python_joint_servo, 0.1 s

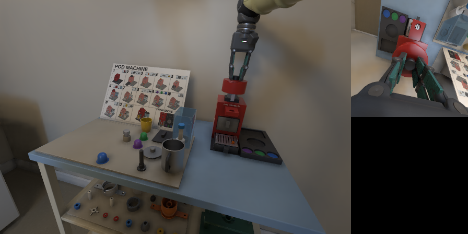R joints 116 31 60 56 -64 -89 21, 961 -334 275, 3 0 -100, 3 100 0, 26. Torso joints 548. Camera 280 -238 341, 91 18 -38, 22 -97 7
arm.servo_j([2.032, 0.542, 1.056, 0.983, -1.114, -1.556, 0.371])
arm.gripper.move(0.026)
torso.move(0.548)

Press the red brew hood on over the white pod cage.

arm.servo_j([2.023, 0.550, 1.044, 1.003, -1.115, -1.530, 0.378])
arm.gripper.move(0.015)
